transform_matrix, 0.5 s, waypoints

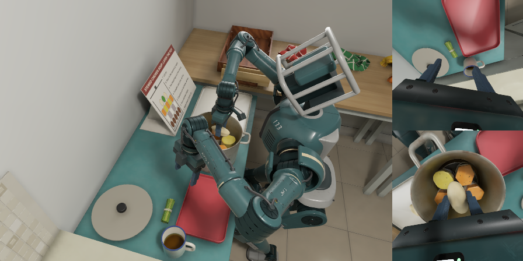R 326 19 189, 0 1 -100, 26 97 1, 40. L 396 300 236, 10 15 -98, -81 58 1, 74. Base. Camera 252 782 985, 16 -67 -73, -97 -26 3
right matrix: -0.965 0.261 -0.001 0.326 0.261 0.965 0.010 0.019 0.003 0.009 -1.000 0.189; gripper: 0.040
left matrix: -0.574 -0.813 0.096 0.396 -0.800 0.582 0.147 0.300 -0.176 0.008 -0.984 0.236; gripper: 0.074
base: 0.000 0.000 0.000

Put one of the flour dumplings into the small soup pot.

right matrix: -0.958 0.288 0.000 0.313 0.288 0.957 0.017 0.057 0.005 0.017 -1.000 0.134; gripper: 0.038
left matrix: -0.574 -0.813 0.098 0.396 -0.800 0.582 0.146 0.300 -0.175 0.005 -0.984 0.236
